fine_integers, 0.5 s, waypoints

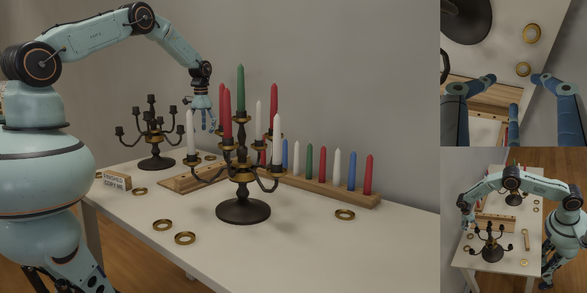R 627 -106 863, -2 0 -100, 85 -53 -1, 67, tips 0 -42 146, 36 21 147, -36 21 146. Base. Camera -542 -919 1172, 82 51 -26, 52 -85 -3
62689,-10617,86322,-27455,-15180,247,6684,0,-4159,14629,3569,2076,14654,-3584,2070,14640,0,0,0

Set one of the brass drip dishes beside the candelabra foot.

65882,-11506,76512,-27410,-15435,52,6706,0,-4164,14626,3571,2120,14602,-3610,2074,14614,6,-6,1
